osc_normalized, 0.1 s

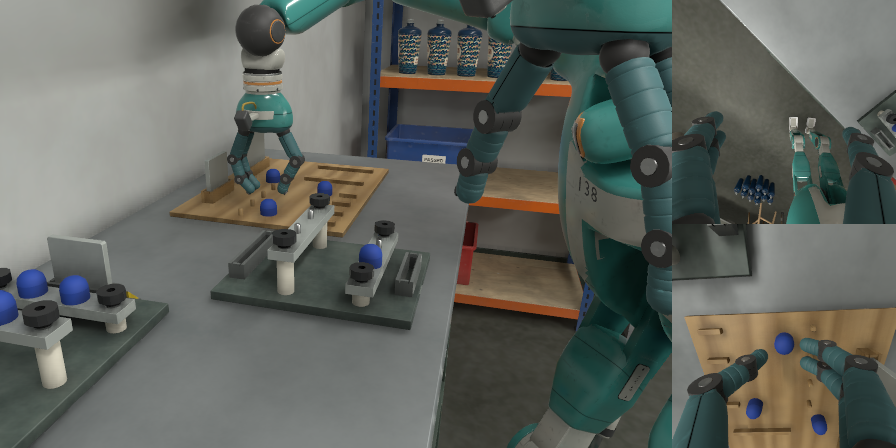R 469 -392 912, -1 0 -100, 77 -64 -1, 35, tips 0 -26 145, 12 25 147, -12 26 147. L 507 232 1076, 0 0 -100, 0 -100 0, 126, tips 0 75 145, 12 -74 147, -12 -74 147. Base. Camera 736 435 1180, -40 -84 -36, -91 42 2

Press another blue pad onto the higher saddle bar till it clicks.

[-0.005, -0.001, -0.013, 0.000, 0.000, 0.000, 0.45, 0.000, 0.000, 0.000, 0.000, 0.000, 0.000, 0.000, 0.000, 0.000, 0.000, 0.000, 0.000, 0.000, 0.000, 0.000, -1.00, 0.000, 0.000, 0.000, 0.000, 0.000, 0.000, 0.000, 0.000, 0.000, 0.000, 0.000, 0.000]
